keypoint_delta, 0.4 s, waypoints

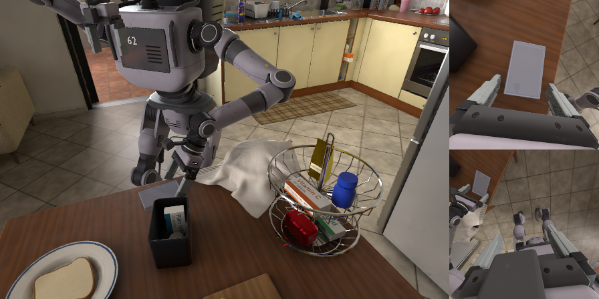R -345 191 842, 0 100 0, -91 0 41, 94. L -166 544 633, -47 85 -25, -46 1 89, 94. Camera 568, -1 55 83, 100 2 0

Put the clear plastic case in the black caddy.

R500500500 L500507500512499476487500524
